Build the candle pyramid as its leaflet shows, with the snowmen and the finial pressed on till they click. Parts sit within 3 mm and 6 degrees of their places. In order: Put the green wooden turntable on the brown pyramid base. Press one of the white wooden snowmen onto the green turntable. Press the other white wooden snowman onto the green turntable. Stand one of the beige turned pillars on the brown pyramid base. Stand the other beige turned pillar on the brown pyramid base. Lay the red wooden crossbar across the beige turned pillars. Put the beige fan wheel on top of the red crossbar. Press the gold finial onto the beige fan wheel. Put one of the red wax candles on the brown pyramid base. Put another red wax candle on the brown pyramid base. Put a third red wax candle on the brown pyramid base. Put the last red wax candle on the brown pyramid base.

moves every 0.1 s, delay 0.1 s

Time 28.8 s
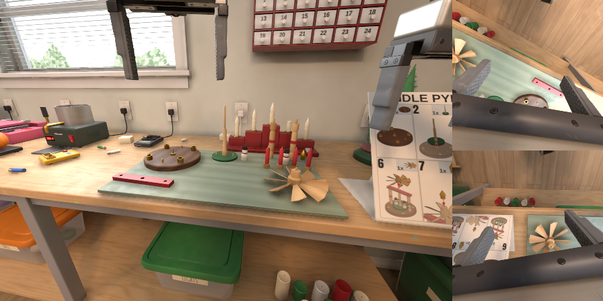C520 R565514308500600500401500490110e607493260 L483498317500600500401500490110e447478264 E495520

hold
R500499500 L500499500
R500495500e500495500 L500495500e500495500
R500489500e500489500 L500490500e500489500
R500484500e500484500 L500484500e499483500
R500480500e500480500 L500480500e500480500
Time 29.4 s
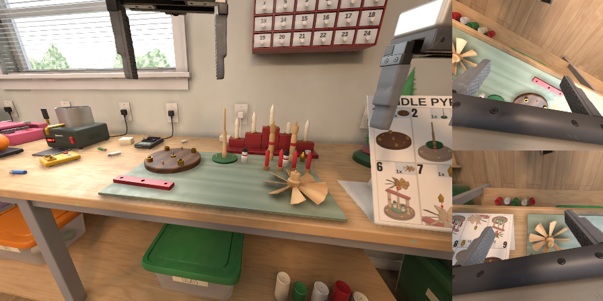C520 R565513308500600500401500490110e607493260 L483498317500600500401500490110e447479264 E495520

R500476500e499478500 L500476500e502479501
R500474500e498477500 L500474500e509478497
R500476500e499478500 L500476500e507478497
R500479500e500479500 L500478500e501479499
R500480500e501479500 L500480500e499479501
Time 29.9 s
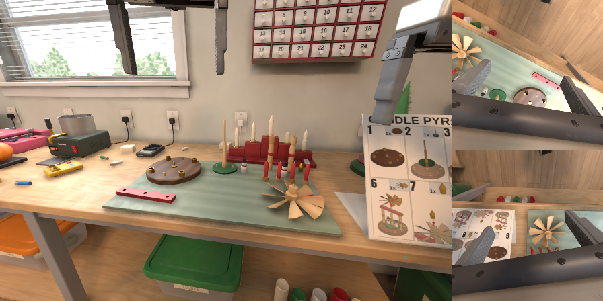C520 R565512308500600500401500490110e606493260 L483497317500600500401500490110e450479264 E495520

R500479500e500479500 L500479500e501479499
R500478500e500479500 L500478500e503478498
R500479500e500479500 L500479500e500479500
R500479500e500479500 L500479500e501479500
R500480500e500479500 L500480500e498479501
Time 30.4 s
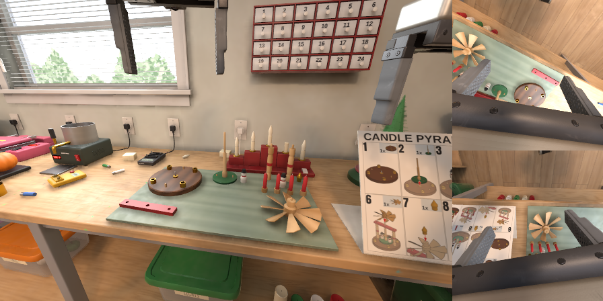C520 R565512308500600500401500490110e606493260 L483497317500600500401500490110e450479264 E495520

R500479500e500479500 L501479500e500479500
R500480500e501480500 L500480500e497480502
R500480500e500479500 L500479500e498479501
R500478500e500478500 L499478500e503478498
R500478500e499478500 L500478500e504478498
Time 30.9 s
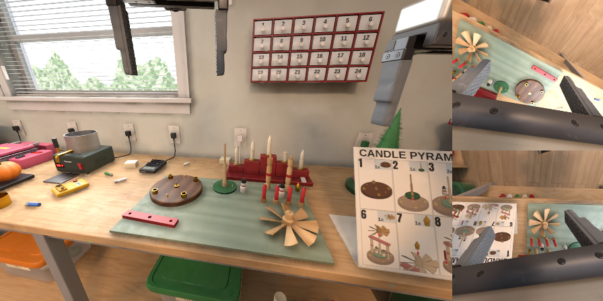C520 R565512308500600500401500490110e606493260 L483497317500600500401500490110e449479264 E495520

R500479500e500479500 L501479500e499479501
R500479500e500479500 L500479500e499479501
R500480500e501479500 L499480500e498479501
R500480500e500480500 L500479500e499479500
R500480500e500479500 L500480500e497480502
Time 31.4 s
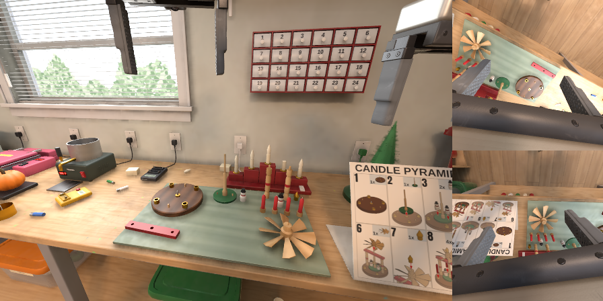C520 R565512308500600500401500490110e606493260 L483497317500600500401500490110e450479264 E495520

R500482500e501480500 L500483500e493480503
R500487500e502484500 L500488500e492482502
R500493500e502490500 L500492500e496489500
hold
hold
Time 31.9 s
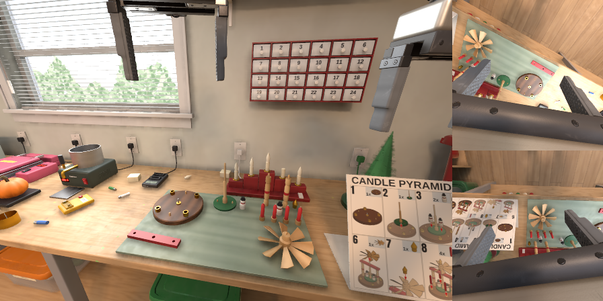C520 R565514308500600500401500490110e607493260 L483499317500600500401500490110e447478264 E495520

hold
hold
L500500500 B500500497
B500500487
B500500475
B500500472
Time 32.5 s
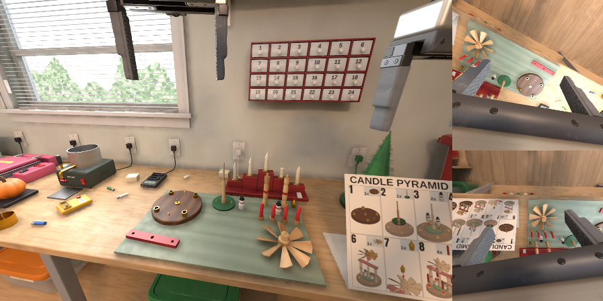C520 R565514308500600500401500490110e607493260 L483498317500600500401500490110e447478264 E495520

B500500482
B504500489
B511500484
B520500469
L502501503 B529499453
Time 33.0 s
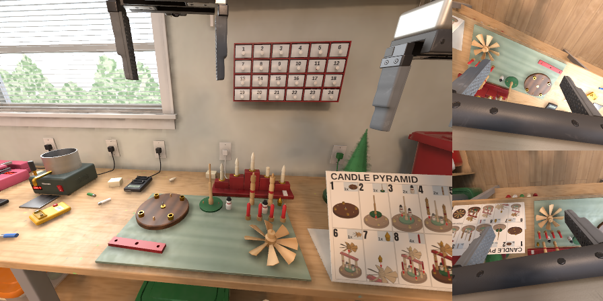C520 R565514308500600500401500490110e607493260 L483498317500600500401500490110e448478265 E495520

B536498441
R501500501 B541497433
R501500500 B544497428
L501500500 B546497426
R501500500 B545497428
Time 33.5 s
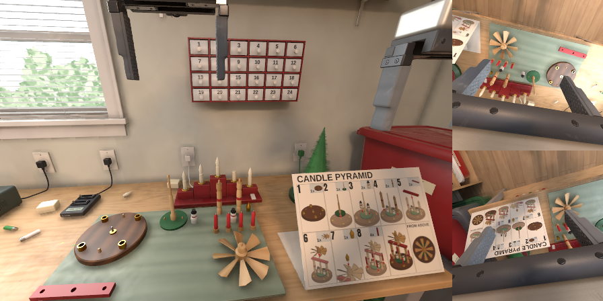C520 R565514308500600500401500490110e607493260 L483498317500600500401500490110e448478265 E495520

B541497433
B536498441
B529499451
B522499464
L499499499 B513499479
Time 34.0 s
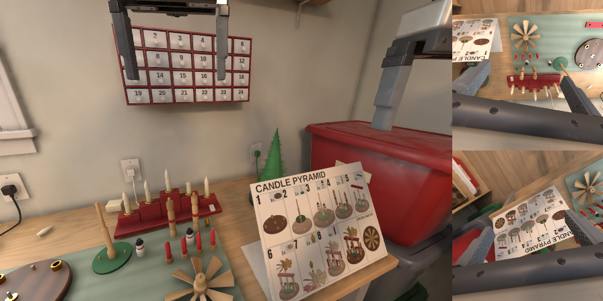C520 R565514308500600500401500490110e607493259 L483499317500600500401500490110e448478264 E495520

R499499499 L499499498
hold
R498499499
hold
hold
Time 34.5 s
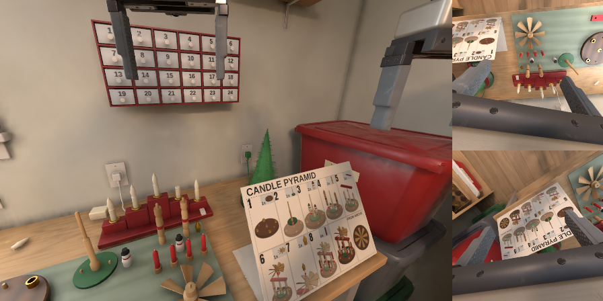C520 R565514308500600500401500490110e607493260 L483498317500600500401500490110e447478265 E495520

hold
hold
hold
E513505
E539515
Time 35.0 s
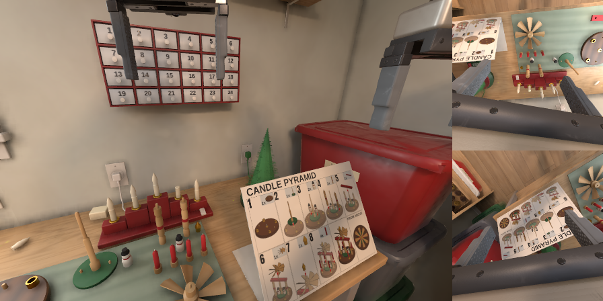C520 R565514308500600500401500490110e607492260 L483498317500600500401500490110e447478264 E495520

E573528
E605540
E628549
E637552
E630550
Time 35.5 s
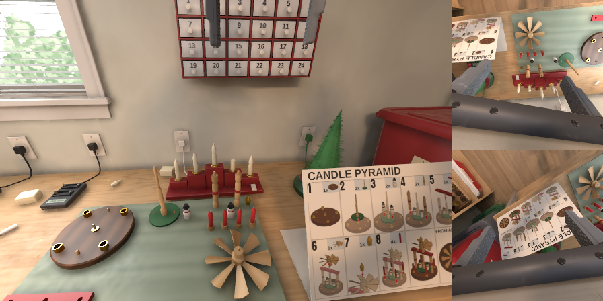C529 R590510278500600500404500528110e611489218 L518495317500600500404500528110e465475282 E517528

E609542
E576529
hold
hold
hold
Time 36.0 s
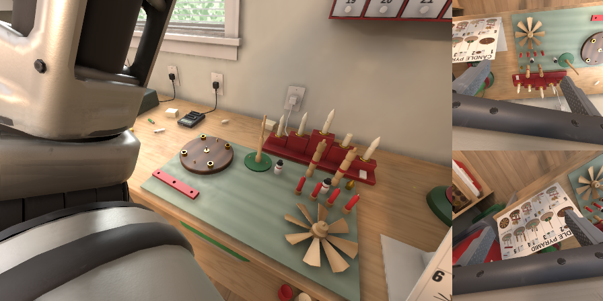C541 R603506226500600500432500573110e590485164 L561491297500600500432500573110e498470294 E548540

hold
hold
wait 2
R502502499500503499460 L502501509503499498460
R504505497500507498460 L503501521507498496460e494501510
R508509491498515496460 L501500540515496494460e489501516
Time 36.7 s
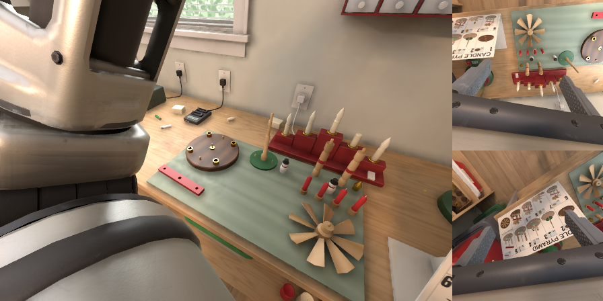C541 R604506224501600500436501577095e589485162 L563491298502600503433499574092e499470295 E549541

R511515485496523495464e502509490 L499497556521493493465
R512523485499530495500e509520486 L495492568527492493500
R512530489504533495500e515530484 L491486574530493494500
R512534493507534496500e515533483 L486479575532494495500e478496511
R510534496509535497500e512534483 L483473573533495497500e480500516
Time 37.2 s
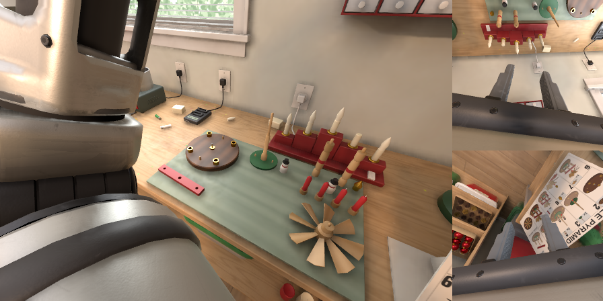C541 R609518218509600499479503598044e592493156 L561487331510588546424477561042e491469300 E549541

R508533499511535499500 L479467569534497500500e481502518
R508532500512534500500 L478462565534499502500e481505520
R507531501512533502500e504532485 L481457561535503504500e480507522
R506530502513533503500e503532486 L486455556535507507500e480511526
R505529503513533505500 L493456547534511509500e479512525
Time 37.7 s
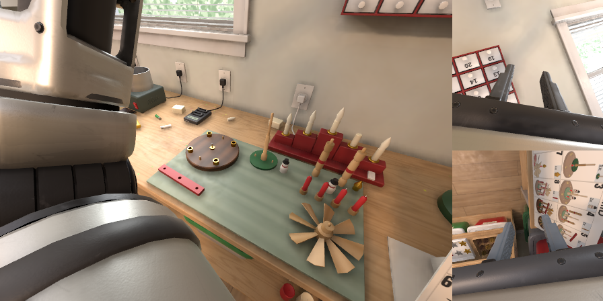C541 R614535218512599512541484590044e596510147 L550468366509546588425445536042e481471310 E549541

R504528504514533506500 L500459539532515510500e478513523
R502526506514532508500 L504461529532517512500e477513521
R502523507515532509500 L507466522531517514500e477513519
R502518508515531510500 L511472513530517516500e479516519
R501515509515531512500 L513478506529516517500
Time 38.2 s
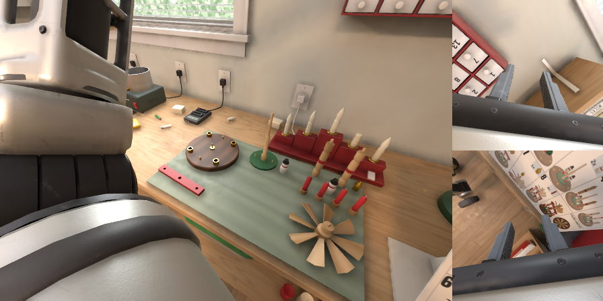C541 R615549221512594531586475545044e594524140 L551448382531496595448416514042e469477322 E549541

R501514509514530513500 L514485500528516518500
R503514508514530513500 L515493495528516519500
R504516504512528513500 L515502490527516521500e480518515
R504518500510524512500 L515510487526515522500
R504518497506517508500 L515518483525515522500
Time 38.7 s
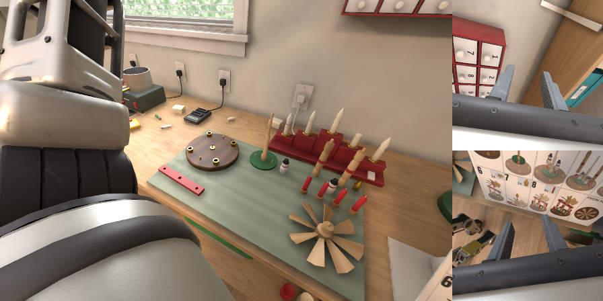C541 R617557224511588547599493489044e591535135 L559444380563470572480404478042e459485329 E549541

R503515494502509504500 L514526480525516522500
R501509495500504502500 L512534477524517522500e480515506
L509541476524518522500e480510502
L505548475524518522500
L501551477523516521500
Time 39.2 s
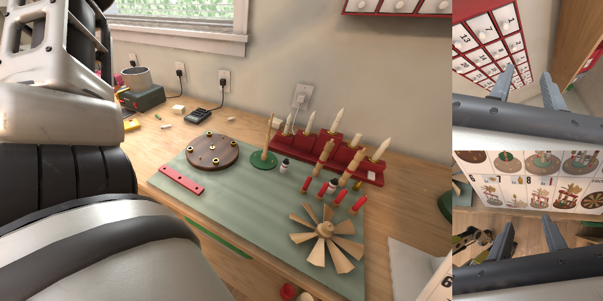C541 R618562222512587549597500476044e587540133 L565461369591477536504421439042e449492333 E549541

L499544486518510517500
L498533495512505513500
L498526499509502511500
L498525499509502511500e497499498
L498526499509502511500e497505502
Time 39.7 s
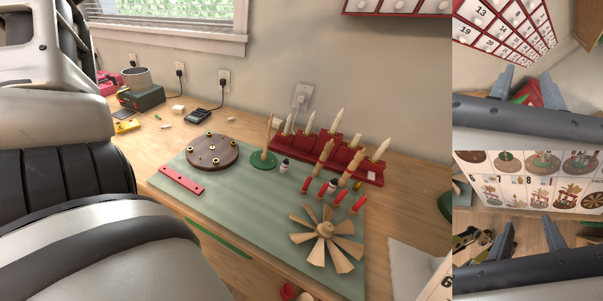C541 R618562223512587549597500477044e587540133 L565480364598496519513443419042e443490329 E549541

L496529502509501512500e496507504
L494532504510500513500e495507503
L491541503513502517500e493511505
L485558501516506522500e490517507
L479570503518508526500e488521508
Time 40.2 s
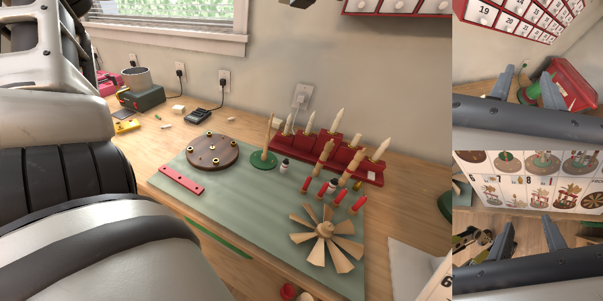C541 R618562223512587549597500477044e587540133 L561499364597518517522465409042e441494331 E549541

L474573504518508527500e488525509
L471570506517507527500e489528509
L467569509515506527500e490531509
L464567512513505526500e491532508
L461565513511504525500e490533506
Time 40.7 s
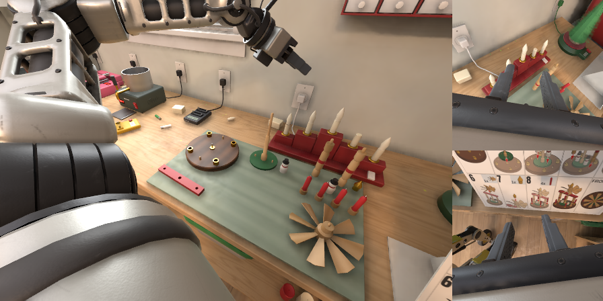C541 R618562222512587549597500477044e587540133 L546537368580558516517504402042e434508335 E549541

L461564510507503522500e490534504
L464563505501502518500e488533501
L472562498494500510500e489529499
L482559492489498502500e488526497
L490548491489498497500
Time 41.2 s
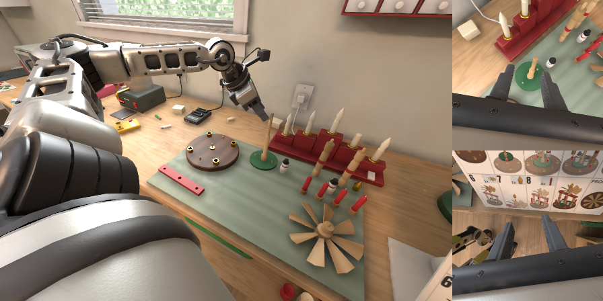C541 R618562223512587549597500477044e587540133 L528570370560579515511510401042e428525337 E549541

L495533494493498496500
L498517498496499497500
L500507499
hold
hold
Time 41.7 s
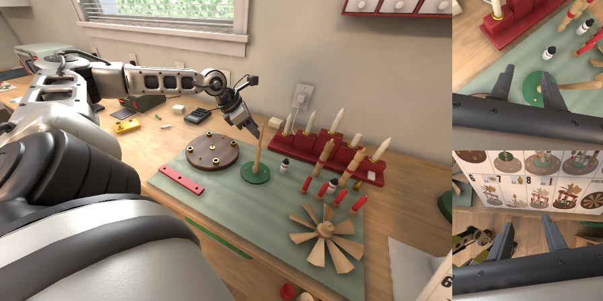C541 R618562222512587549597500477044e587540133 L526583368564577508513500401042e425531335 E549541

hold
L494499491
L488499481
L482498472
L480499468
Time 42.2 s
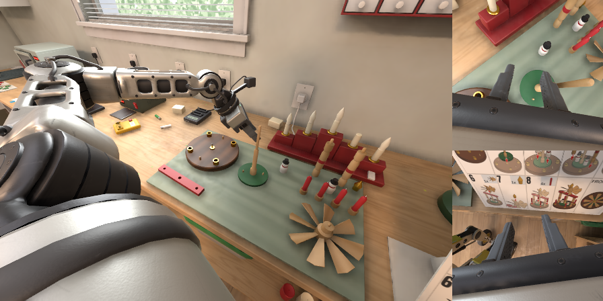C541 R618562223512587549597500477044e587540133 L523582362564577508513500401042e422533333 E549541

L482500471
L486500477500500500500
L492500487
hold
hold
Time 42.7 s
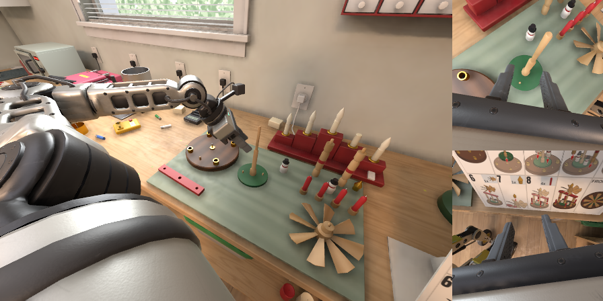C541 R618562223512587549597500477044e587540133 L516582351564577509513500401042e412539324 E549541

hold
L506509497
L512519496
L517525498
L519525501
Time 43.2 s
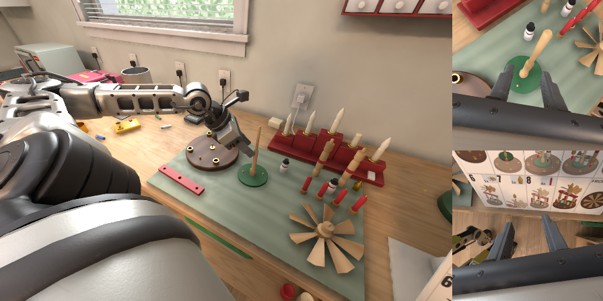C541 R618562223512587549597500477044e587540133 L519587350564577508513500401042e414538326 E549541

L517521502
L513516501
L507508501
hold
hold
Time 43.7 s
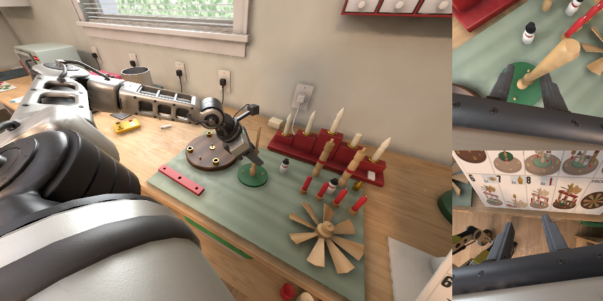C541 R618562222512587548597500477044e587540133 L526595351564577508513500401042e423534333 E549541

L500500500500500499460
L500500500500500499460
L499500500500500500460
hold
L500500500
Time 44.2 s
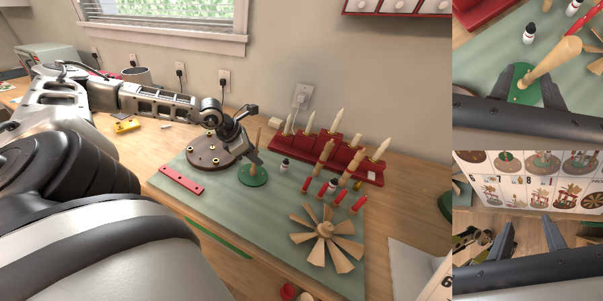C541 R618562222512587549597500477044e587540133 L526595351564576508513500401042e422534333 E549541

hold
L500500500500500500473
L500500500
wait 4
L500487500
L500472500
L500459502500499500500
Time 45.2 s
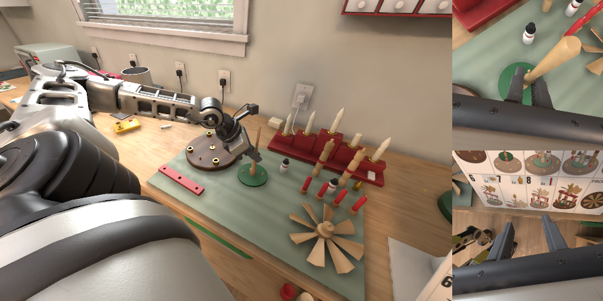C541 R618562222512587548597500477044e587540133 L526594351564576508513500401013e422534333 E549541

L499455506500496500500
L498456515500491500500
L496460523500486500500
L495463528500483500500
L495465529500482500500
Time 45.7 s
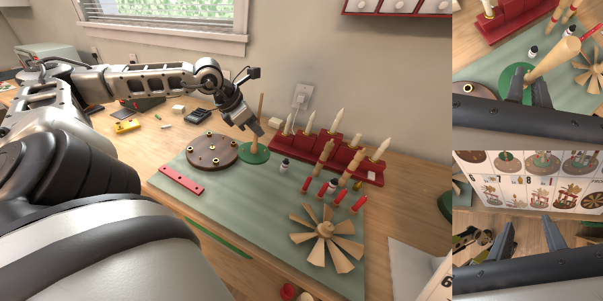C541 R618562223512587549597500477044e587540133 L525572356562576516525500403013e420533332 E549541

L495466530500482500500
L494467530500482500500
L491471528500482500500
L489476525501482500500
L484485521501482500500
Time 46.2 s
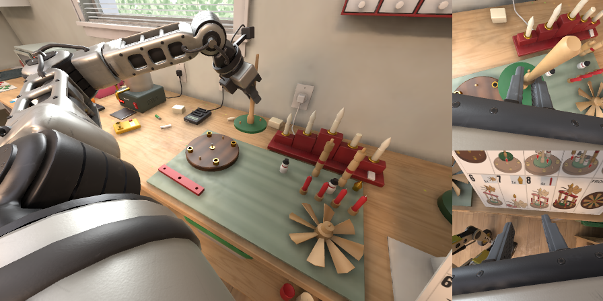C541 R618562222512587549597500477044e587540133 L521554372554577535555499417013e424529334 E549541

L479495517500482500500
L473506513500482500500
L468515509500482500500
L465522506500482500500
L464525505500482500500
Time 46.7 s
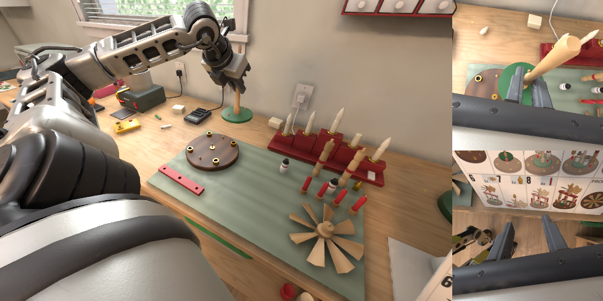C541 R618562222512587549597500477044e587540133 L509553380539576551579500439013e421531332 E549541

L464525504500482500500
L464525504500482500500
L469522503500485500500
L476517502500489501500e492511490
L487509501500494501500
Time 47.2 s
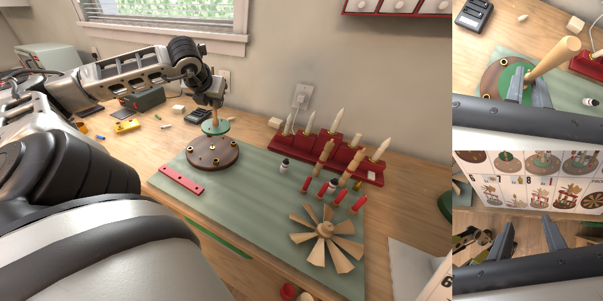C541 R618562222512587549597500477044e587540133 L490566382522576561594499467013e412538324 E549541

hold
L500500500499499500500
L500500500
hold
hold
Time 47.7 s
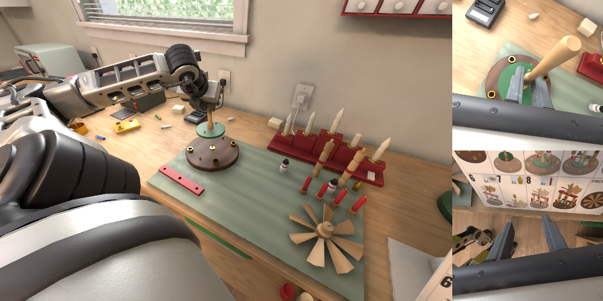C541 R618563222512587549597500477044e587540133 L487569383517577562596500473013e411540323 E549541

hold
L501514500
L501529501500501500500
L501533501
L501528501
L501520500
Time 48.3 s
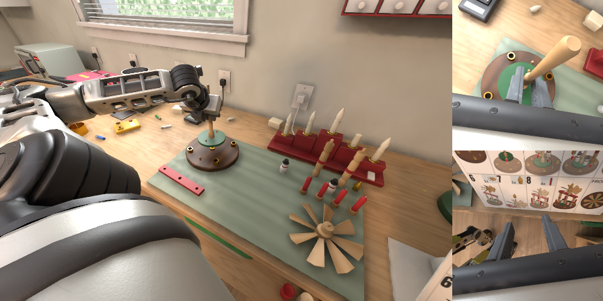C541 R618562222512587549597500477044e587540133 L487580383518577562596500472013e411540322 E549541

L500512500
L500509500
L500510500
L500512500
L500513499
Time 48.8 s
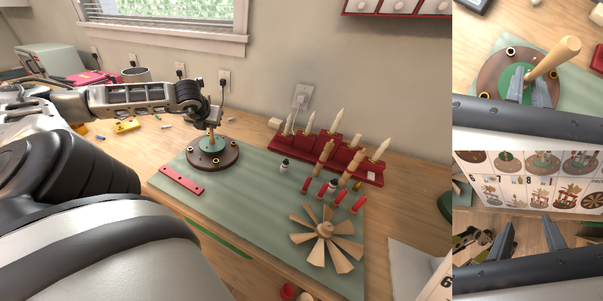C541 R618562222512587549597500477044e587540133 L487587383518577562596500472013e411539323 E549541

L500509499
hold
L500502500
hold
L500502500500500500529
hold
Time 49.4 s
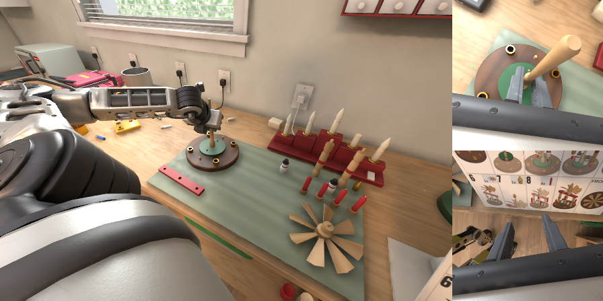C541 R618563223512587549597500477044e587540133 L487589383518576562596500472013e411539323 E549541

hold
hold
L500498500500501500500
L501492500499506500500
L501484499498511501500
